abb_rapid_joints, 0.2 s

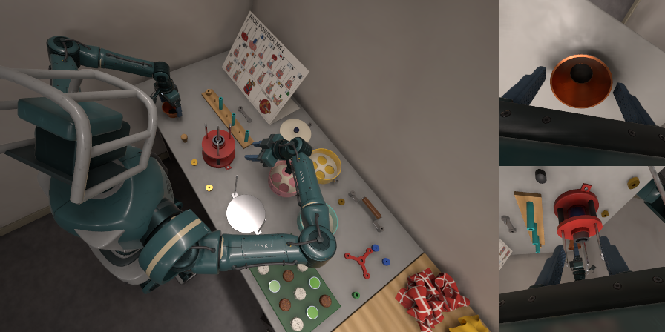R joints 95 48 -104 96 -44 61 -74, 448 -105 187, -19 68 -71, -96 -27 0, 52. L joints 92 67 -115 105 85 -68 39, 418 347 46, 0 0 -100, 0 100 0, 102. Torso joints 395. Base. Camera 54 -354 1020, 37 23 -90, 68 -73 9
T_ROB_R: MoveAbsJ [95.2,48.4,-103.6,95.8,-44.0,61.0,-74.1], vmax, fine, tool0;
T_ROB_R: g_MoveTo 52.0;
T_ROB_L: MoveAbsJ [92.3,66.7,-114.5,104.9,85.0,-68.2,39.1], vmax, fine, tool0;
T_ROB_L: g_MoveTo 101.7;
Set_torso [394.6];
Set_base [0.0,0.0,0.0];

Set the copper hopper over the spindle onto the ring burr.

T_ROB_L: g_MoveTo 61.7;
Set_base [-0.1,0.2,0.0];
